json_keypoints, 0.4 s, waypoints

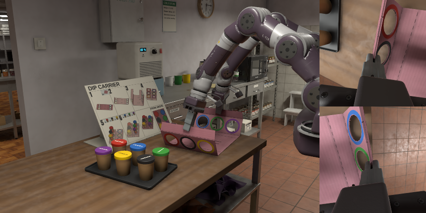R 529 -194 105, 22 -28 -94, 1 -96 29, 2. L 528 139 107, 20 28 -94, 1 -96 -28, 2. Base. Camera 18 1100 447, 54 -81 -23, -83 -55 -1
{"right": {"points": [502.8, -160.4, 216.9, 529.0, -183.1, 101.5, 529.2, -204.0, 107.7]}, "left": {"points": [503.4, 105.6, 219.5, 528.1, 128.2, 103.8, 528.0, 149.1, 109.9]}, "base": [0.0, 0.0, 0.000]}

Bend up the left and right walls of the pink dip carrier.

{"right": {"points": [504.0, -182.0, 172.0, 529.7, -218.5, 60.1, 529.9, -236.9, 68.0]}, "left": {"points": [504.5, 125.8, 174.8, 529.0, 163.0, 62.9, 529.0, 181.4, 70.8]}, "base": [0.0, 0.1, 0.001]}
